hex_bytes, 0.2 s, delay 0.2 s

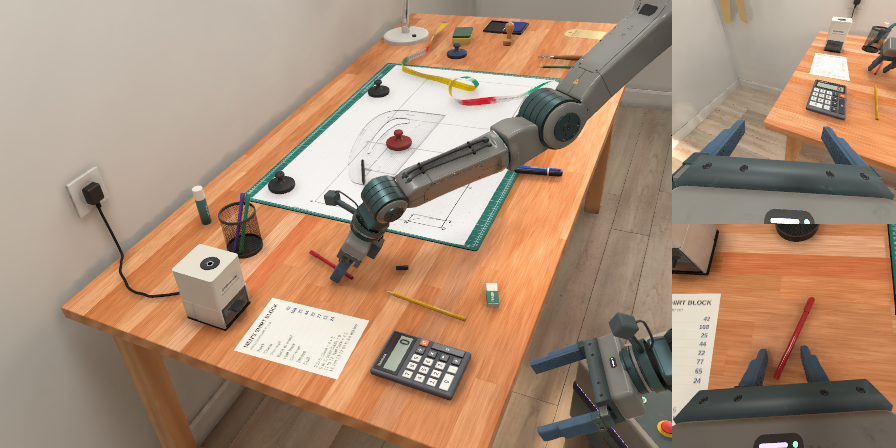R -80 816 990, -48 86 16, 32 0 95, 46. L 213 735 569, -86 50 13, 17 5 98, 110. Camera 832, -6 58 81, 99 11 0

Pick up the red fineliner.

8018018018027FE7E8F44801801801800800800000
